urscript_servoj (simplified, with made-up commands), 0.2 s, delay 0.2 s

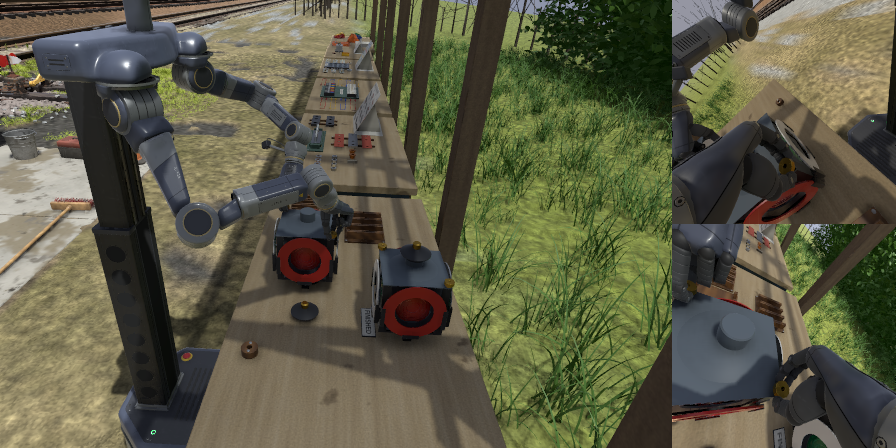R joints 34 44 -65 77 59 -66 -33, 538 -75 209, 0 0 -100, 51 86 0, 18, tips 14 31 124, 24 64 125, 7 64 124, -9 40 60, -20 39 55. L joints 51 68 -106 97 97 -54 -58, 379 83 211, -1 0 -100, 13 99 0, 18, tips 16 -31 124, 24 -62 125, 6 -64 125, -10 -43 56, -22 -42 51. Torso joints 820. Base. Camera 553 -1158 841, 0 87 -48, 100 3 5
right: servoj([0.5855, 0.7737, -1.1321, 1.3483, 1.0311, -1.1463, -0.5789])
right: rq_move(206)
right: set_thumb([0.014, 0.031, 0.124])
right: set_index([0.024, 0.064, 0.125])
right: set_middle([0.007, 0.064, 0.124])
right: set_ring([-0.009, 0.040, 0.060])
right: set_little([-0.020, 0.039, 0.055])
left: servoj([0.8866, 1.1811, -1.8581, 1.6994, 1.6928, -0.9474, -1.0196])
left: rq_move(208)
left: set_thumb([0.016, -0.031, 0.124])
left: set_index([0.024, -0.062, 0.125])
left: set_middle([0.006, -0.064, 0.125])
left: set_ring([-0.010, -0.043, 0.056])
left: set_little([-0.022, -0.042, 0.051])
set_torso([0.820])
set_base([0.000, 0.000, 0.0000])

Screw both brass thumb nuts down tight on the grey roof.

right: servoj([0.5707, 0.6237, -1.1419, 1.5407, 0.4573, -1.1542, 0.1968])
right: rq_move(247)
right: set_thumb([0.017, 0.046, 0.120])
right: set_index([0.023, 0.058, 0.123])
right: set_middle([0.006, 0.059, 0.123])
right: set_ring([-0.010, 0.041, 0.057])
right: set_little([-0.021, 0.039, 0.053])
left: servoj([0.8822, 1.1805, -1.8557, 1.6932, 1.6919, -0.9444, -1.0221])
left: rq_move(247)
left: set_thumb([0.012, -0.046, 0.119])
left: set_index([0.023, -0.058, 0.124])
left: set_middle([0.006, -0.057, 0.122])
left: set_ring([-0.011, -0.043, 0.055])
left: set_little([-0.021, -0.041, 0.052])
set_base([0.000, 0.000, -0.0003])
